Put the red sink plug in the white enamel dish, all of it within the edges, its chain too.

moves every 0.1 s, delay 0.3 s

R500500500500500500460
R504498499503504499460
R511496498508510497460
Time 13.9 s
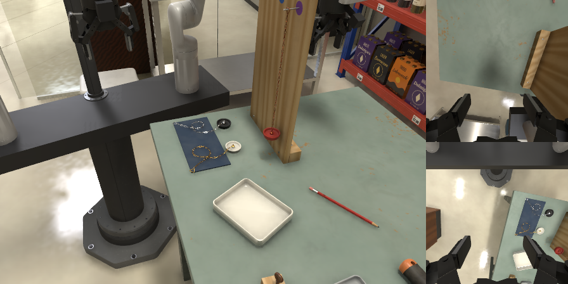C539 R437586437500600500588500547085e361502458 L574601474500600500412500453086e501510500

R517494496510513496500
R522492496511514495500
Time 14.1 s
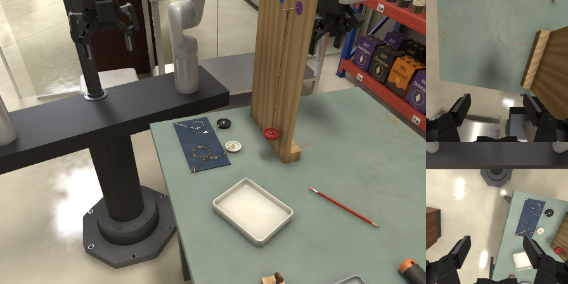C539 R437586438500600501589500546085e361502458 L574601474500600500412500453086e500510500

R527489495511514495460
R529489493511514496463
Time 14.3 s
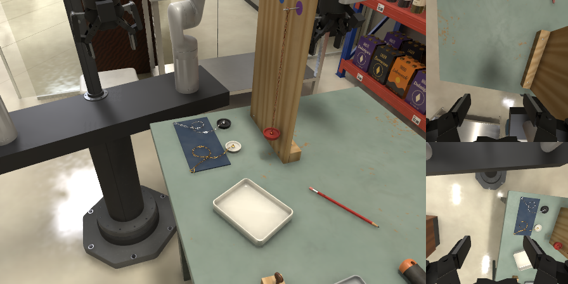C539 R440585437503600507592494538085e362503456 L574601474500600500412500453085e500510500

R530488493512514495500
R530488493512514495500
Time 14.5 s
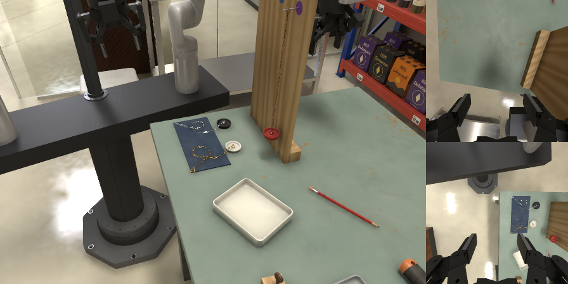C539 R445582436508599515596488527062e365504453 L574601474500600500412500453085e500510500

R531488493511515495500
R531488494511514495500
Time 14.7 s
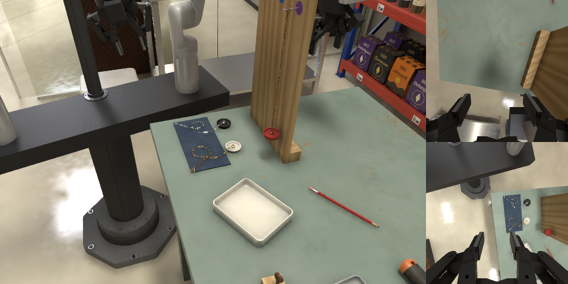C539 R452580435513597522597484515044e369507450 L574601474500600500412500453085e500510500

R531487493511514495500
R531488493511514495500
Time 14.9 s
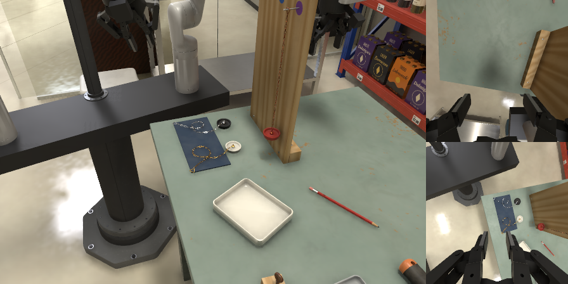C539 R459577433519594528598479502032e372509446 L574601474500600500412500453085e500510500

R531488494511514494500
R531487493511515494500
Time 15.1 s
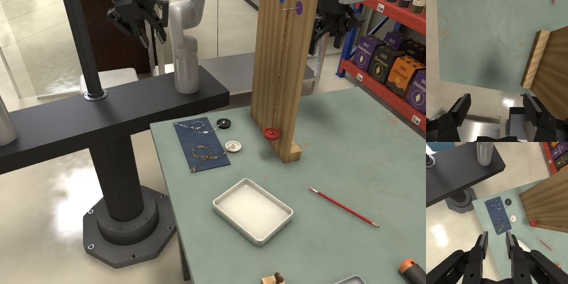C539 R466574431526591533597476490032e376512442 L574601474500600500412500453085e500510500

R531488493512515495500
R531488493511514495500
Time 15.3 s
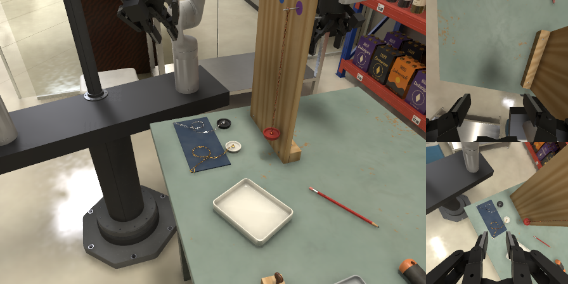C539 R473571430533587537594475477032e378515439 L574601474500600500412500453085e500510500

R531488492511514495500
R531487494511514494500
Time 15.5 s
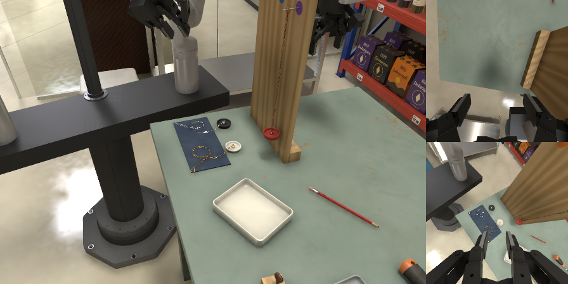C539 R478569429538583540591474468032e380517436 L574601474500600500412500453085e500510500

R531488493511515494500
R532488493511515495500
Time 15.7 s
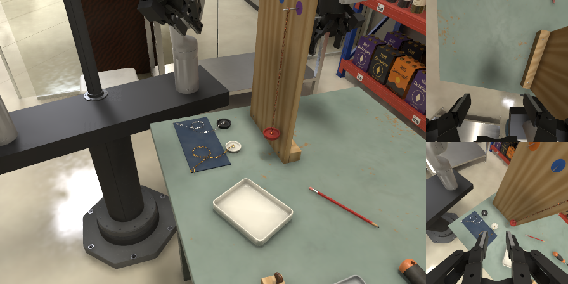C539 R486566427547577542584474453032e382519433 L574601474500600500412500453085e500510500

R533490494511514495500
R533492496510514494500e504501505
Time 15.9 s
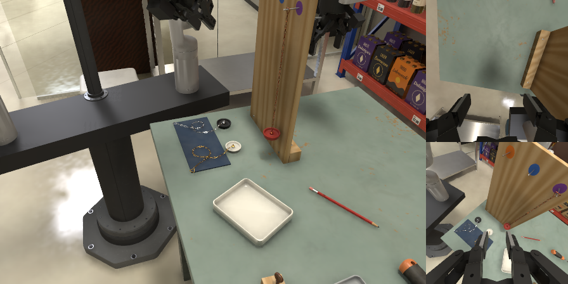C539 R491564426553573543580475445032e383521431 L574601474500600500412500453085e500510500

R532494497510515494500
R533496499511515495500
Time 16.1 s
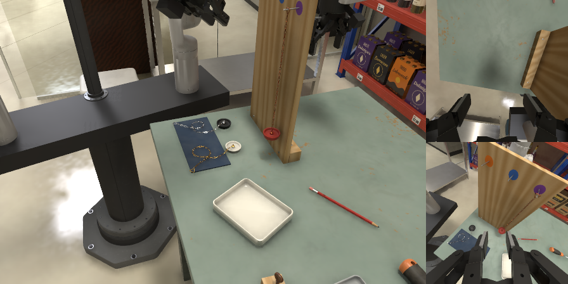C539 R500560424562566543570479432032e385522430 L574601474500600500412500453085e500510500

R530499500511515495500
R527502503510515495500
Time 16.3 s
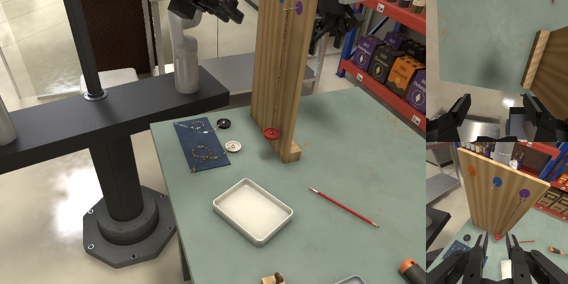C539 R508559423569560541561482423032e386523430 L574601474500600500412500453085e500510500

R521503503510515494500
R515503503510515494500
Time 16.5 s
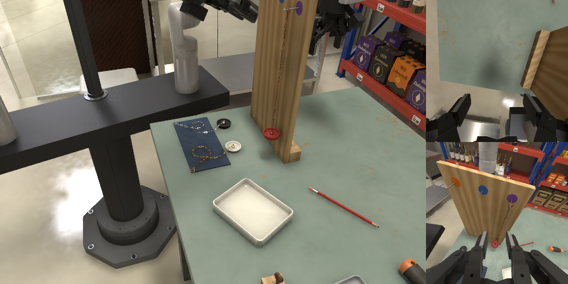C539 R515558422575554538552488415032e387524431 L574601474500600500412500453085e500510500

R508503502507511496500
R503501502503505498500
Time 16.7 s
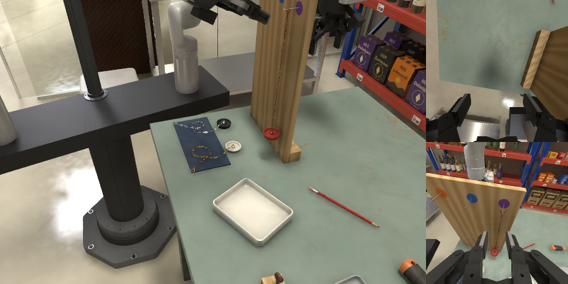C539 R520559423581549533541493409032e387523433 L574601474500600500412500453085e500510500

R500500501
hold
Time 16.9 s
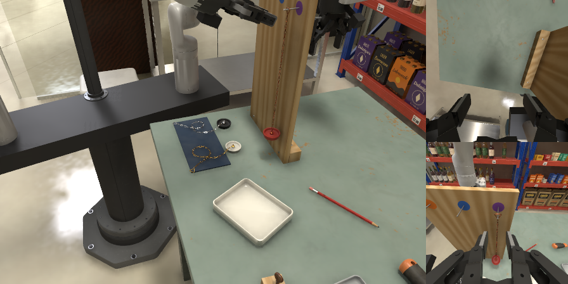C539 R523560423586543528532499405032e385520436 L574601474500600500412500453085e501510500

hold
R504505501
